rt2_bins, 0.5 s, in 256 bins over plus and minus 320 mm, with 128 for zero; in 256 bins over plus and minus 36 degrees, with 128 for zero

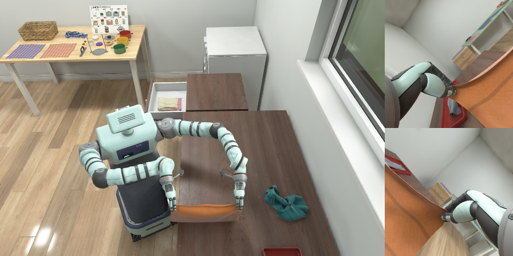R 631 65 1031, 45 -12 -89, 86 -22 46, 0, tips 13 34 105, 17 44 106, 3 38 105. L 754 332 1031, 42 -19 -89, -81 37 -46, 0, tips 11 -31 105, 15 -40 104, 3 -40 106. Base. Camera 1270 -96 2169, -66 28 -70, 42 91 -3

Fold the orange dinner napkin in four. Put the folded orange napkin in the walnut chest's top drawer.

0 144 121 114 126 120 128 255 128 128 128 128 128 128 128 128 128 144 121 114 125 120 127 255 128 128 128 128 128 128 128 128 128 128 128 128
